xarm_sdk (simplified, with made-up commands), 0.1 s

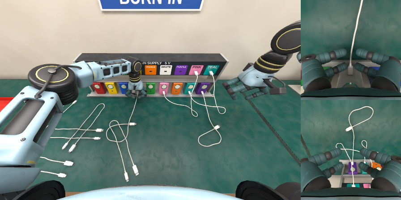R 404 -353 210, 0 0 -100, 0 100 0, 34, tips 19 -25 110, 19 25 110, -19 25 109, -19 -25 109. L 555 84 32, -11 0 -99, 1 100 0, 17, tips 19 17 108, 19 -16 108, -19 -15 108, -19 16 108. Base. Head 0 50. Camera 130 -2 520, 64 0 -77, 0 -100 0
right.set_servo_cartesian([403.9, -352.8, 210.3, 179.9, -0.1, -179.9])
right.set_gripper_position(258)
right.move_thumb(18.6, -25.1, 109.7)
right.move_index(18.6, 25.0, 109.5)
right.move_middle(-18.6, 25.0, 109.3)
right.move_ring(-18.6, -24.9, 109.1)
left.set_servo_cartesian([554.6, 84.0, 32.2, 180.0, -6.5, 179.6])
left.set_gripper_position(128)
left.move_thumb(18.6, 17.2, 108.4)
left.move_index(18.6, -15.8, 107.9)
left.move_middle(-18.6, -15.4, 107.8)
left.move_ring(-18.6, 15.6, 107.8)
base.move(0.0, 0.0, 0.0)
head.move(0.0, 50.1)

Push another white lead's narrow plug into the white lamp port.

right.set_servo_cartesian([403.8, -352.8, 210.5, 179.9, 0.0, -179.9])
right.move_thumb(18.6, -25.4, 109.8)
right.move_index(18.6, 25.3, 109.7)
right.move_middle(-18.6, 25.2, 109.4)
right.move_ring(-18.6, -25.7, 109.0)
left.set_servo_cartesian([547.3, 84.1, 34.2, 180.0, -6.8, 179.6])
left.set_gripper_position(258)
left.move_thumb(18.6, 25.4, 109.8)
left.move_index(18.6, -24.9, 109.1)
left.move_middle(-18.6, -28.4, 109.8)
left.move_ring(-18.6, 26.6, 109.8)
head.move(0.0, 50.0)
